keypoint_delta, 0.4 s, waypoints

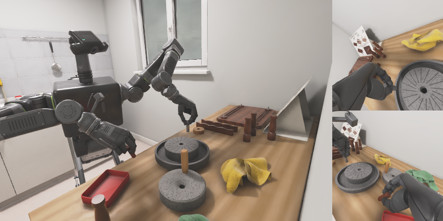R -150 290 531, 23 89 40, 91 -5 -42, 7, tips 16 34 124, 24 56 126, 6 57 125, -11 42 56, -22 42 51. L 81 283 737, 1 100 5, -100 1 -2, 2, tips 16 -38 124, 22 -49 123, 6 -61 125, -10 -43 56, -22 -42 51. Base. Camera 416, -2 29 96, 100 7 0

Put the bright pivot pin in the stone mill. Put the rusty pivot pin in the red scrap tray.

R416546438535476526519478527t501513496i499493498m499494497r500500500l500500500 L466511430504500502495500503t498489496i500502499m499510495r500501500l500500500 B500500500
